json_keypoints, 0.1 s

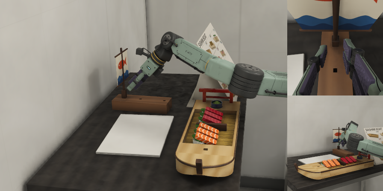R 934 -14 99, 69 -6 -72, -9 -100 0, 32. Base. Camera 481 1581 652, 23 -91 -34, -97 -23 -5
{"arm": {"points": [851.9, -6.8, 185.7, 936.6, 12.1, 98.9, 932.1, -39.8, 98.7]}, "base": [0.0, 0.0, 0.000]}

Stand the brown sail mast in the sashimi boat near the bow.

{"arm": {"points": [853.4, -7.1, 185.7, 938.6, 11.9, 99.3, 934.0, -40.0, 99.2]}, "base": [0.1, 0.0, 0.000]}
